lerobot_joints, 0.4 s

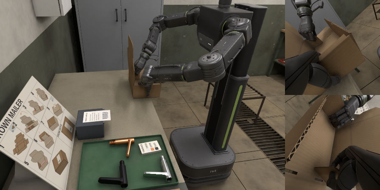R joints 71 47 -100 110 33 -39 15, 510 -106 843, 39 -18 -90, 41 91 0, 0, tips 12 30 89, 17 42 91, 6 39 51, -8 35 47, -18 35 43. L joints 68 44 -92 87 110 -47 -62, 489 120 823, 0 -4 -100, -1 100 -4, 10, tips 18 -33 104, 19 -54 105, 4 -56 107, -11 -57 104, -24 -87 86. Torso joints 725. Base. Camera 704 1084 1398, -17 -85 -51, -98 18 2
{"right_j1.pos": 71.0, "right_j2.pos": 46.6, "right_j3.pos": -100.4, "right_j4.pos": 110.3, "right_j5.pos": 32.7, "right_j6.pos": -39.1, "right_j7.pos": 15.4, "right_grip.pos": 0, "right_thumb_x.pos": 11.8, "right_thumb_y.pos": 29.9, "right_thumb_z.pos": 89.2, "right_index_x.pos": 16.5, "right_index_y.pos": 41.5, "right_index_z.pos": 90.7, "right_middle_x.pos": 5.5, "right_middle_y.pos": 38.5, "right_middle_z.pos": 51.3, "right_ring_x.pos": -8.2, "right_ring_y.pos": 35.3, "right_ring_z.pos": 47.4, "right_little_x.pos": -18.4, "right_little_y.pos": 34.9, "right_little_z.pos": 42.7, "left_j1.pos": 67.7, "left_j2.pos": 43.8, "left_j3.pos": -92.2, "left_j4.pos": 87.2, "left_j5.pos": 110.4, "left_j6.pos": -47.3, "left_j7.pos": -62.3, "left_grip.pos": 13, "left_thumb_x.pos": 18.4, "left_thumb_y.pos": -32.5, "left_thumb_z.pos": 103.9, "left_index_x.pos": 18.5, "left_index_y.pos": -54.2, "left_index_z.pos": 105.2, "left_middle_x.pos": 3.7, "left_middle_y.pos": -56.2, "left_middle_z.pos": 107.1, "left_ring_x.pos": -11.1, "left_ring_y.pos": -56.7, "left_ring_z.pos": 103.5, "left_little_x.pos": -24.2, "left_little_y.pos": -87.4, "left_little_z.pos": 86.0, "t1.pos": 725.5, "forward.pos": 0.0, "left.pos": 0.0, "turn_left.pos": 0.0}

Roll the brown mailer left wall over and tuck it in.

{"right_j1.pos": 70.7, "right_j2.pos": 46.2, "right_j3.pos": -100.8, "right_j4.pos": 109.0, "right_j5.pos": 33.1, "right_j6.pos": -38.3, "right_j7.pos": 15.0, "right_grip.pos": 0, "right_thumb_x.pos": 17.0, "right_thumb_y.pos": 48.1, "right_thumb_z.pos": 79.0, "right_index_x.pos": 19.5, "right_index_y.pos": 26.8, "right_index_z.pos": 79.0, "right_middle_x.pos": 5.5, "right_middle_y.pos": 37.8, "right_middle_z.pos": 53.3, "right_ring_x.pos": -8.3, "right_ring_y.pos": 35.0, "right_ring_z.pos": 47.7, "right_little_x.pos": -18.1, "right_little_y.pos": 35.0, "right_little_z.pos": 42.6, "left_j1.pos": 66.6, "left_j2.pos": 42.5, "left_j3.pos": -92.3, "left_j4.pos": 84.7, "left_j5.pos": 111.1, "left_j6.pos": -47.7, "left_j7.pos": -63.5, "left_grip.pos": 1, "left_thumb_x.pos": 17.4, "left_thumb_y.pos": -50.2, "left_thumb_z.pos": 96.8, "left_index_x.pos": 17.5, "left_index_y.pos": -41.5, "left_index_z.pos": 100.9, "left_middle_x.pos": 4.5, "left_middle_y.pos": -49.0, "left_middle_z.pos": 107.4, "left_ring_x.pos": -11.2, "left_ring_y.pos": -49.3, "left_ring_z.pos": 102.8, "left_little_x.pos": -24.5, "left_little_y.pos": -87.9, "left_little_z.pos": 86.0, "t1.pos": 723.9, "forward.pos": 0.0, "left.pos": 0.1, "turn_left.pos": 0.0}
